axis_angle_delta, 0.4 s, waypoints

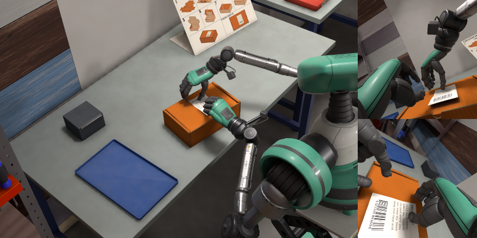R 660 1 886, 11 21 -97, 43 87 24, 36, tips 15 22 125, 21 72 125, 4 72 126, -12 73 121, -28 75 110. L 551 20 928, 85 -11 -51, -52 -11 -85, 9, tips 15 -30 124, 15 -65 125, 6 -43 74, -10 -40 66, -22 -39 59. Base. Camera -348 931 2140, 54 -46 -70, -69 -72 -6

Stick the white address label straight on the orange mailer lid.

right position: 0.1 -0.2 -0.9; rotation: 0.17 0.97 0.16 0.1; gripper: 4.6; thumb: -0.2 -1.0 0.1; index: 0.0 0.0 0.0; ring: 0.0 0.0 0.0; little: 0.0 0.0 0.0
left position: 1.7 3.0 -0.3; rotation: 0.35 0.85 -0.40 17.7; gripper: 0.9; thumb: 0.0 0.0 0.0; index: 0.0 0.0 0.0; middle: 0.0 0.0 0.0; ring: 0.0 0.0 0.0; little: 0.0 0.1 0.0
base: 0.0 0.0 0.0
